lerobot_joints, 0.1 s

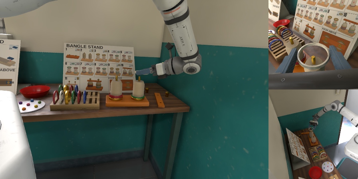R joints 1 62 73 64 90 42, 652 193 168, -31 90 -31, 95 32 0, 67. Torso joints 489. Base. Camera 164 -290 302, 64 70 -32, 75 -66 7
{"j1.pos": 0.7, "j2.pos": 62.3, "j3.pos": 72.6, "j4.pos": 63.8, "j5.pos": 90.4, "j6.pos": 41.9, "grip.pos": 61, "t1.pos": 489.3, "forward.pos": 0.0, "left.pos": 0.0, "turn_left.pos": 0.0}

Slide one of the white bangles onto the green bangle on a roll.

{"j1.pos": 0.6, "j2.pos": 62.7, "j3.pos": 72.7, "j4.pos": 63.7, "j5.pos": 90.1, "j6.pos": 41.6, "grip.pos": 57, "t1.pos": 489.1, "forward.pos": -0.2, "left.pos": 0.0, "turn_left.pos": 0.0}
